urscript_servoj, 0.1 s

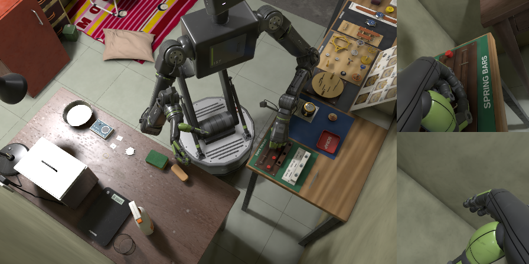R joints 31 34 11 138 23 -80 104, 491 -301 1249, 84 54 -7, 54 -84 6, 96, tips 15 -12 123, 21 106 124, 4 106 125, -13 107 122, -28 104 102. L joints 24 38 -48 114 33 -56 21, 432 82 809, 6 -13 -99, -81 58 -12, 0, tips 18 -40 106, 19 -52 108, 6 -43 74, -10 -40 66, -21 -39 60. Torso joints 427. Base. Camera 951 -455 2338, -42 15 -90, 40 92 -3
servoj([0.5389, 0.5922, 0.1939, 2.4097, 0.4100, -1.4040, 1.8179]) # right
rq_move(0) # right
set_thumb([0.015, -0.012, 0.123]) # right
set_index([0.021, 0.106, 0.124]) # right
set_middle([0.004, 0.106, 0.125]) # right
set_ring([-0.013, 0.107, 0.122]) # right
set_little([-0.028, 0.104, 0.102]) # right
servoj([0.4213, 0.6710, -0.8401, 1.9973, 0.5769, -0.9770, 0.3642]) # left
rq_move(255) # left
set_thumb([0.018, -0.040, 0.106]) # left
set_index([0.019, -0.052, 0.108]) # left
set_middle([0.006, -0.043, 0.074]) # left
set_ring([-0.010, -0.040, 0.066]) # left
set_little([-0.021, -0.039, 0.060]) # left
set_torso([0.427])
set_base([0.000, 0.000, 0.0000])

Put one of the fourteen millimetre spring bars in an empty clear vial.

servoj([0.4214, 0.6717, -0.8398, 1.9983, 0.5775, -0.9773, 0.3643]) # left
set_thumb([0.018, -0.042, 0.105]) # left
set_index([0.020, -0.048, 0.106]) # left
set_middle([0.006, -0.043, 0.071]) # left
set_ring([-0.010, -0.040, 0.063]) # left
set_little([-0.021, -0.039, 0.057]) # left
